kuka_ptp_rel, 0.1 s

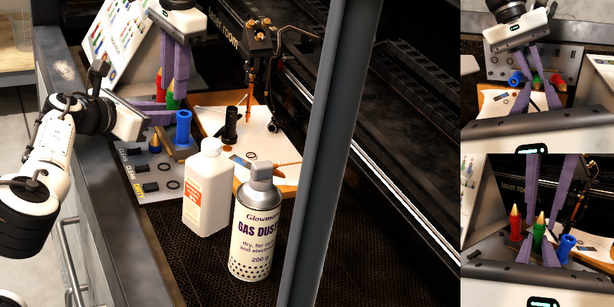R joints 66 -9 -99 86 -5 -52 -97, 475 298 57, 66 68 -32, 72 -70 0, 23. L joints 120 52 -119 98 -73 83 76, 474 297 114, 0 0 -100, -58 81 0, 34. Torso joints 284. Base. Camera 559 -793 726, 2 82 -57, 100 3 8

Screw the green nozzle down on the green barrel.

R: GRIP(10.5)
L: PTP_REL {A1 0.81, A2 -0.31, A3 -1.13, A4 0.02, A5 0.56, A6 -0.51, A7 11.98}
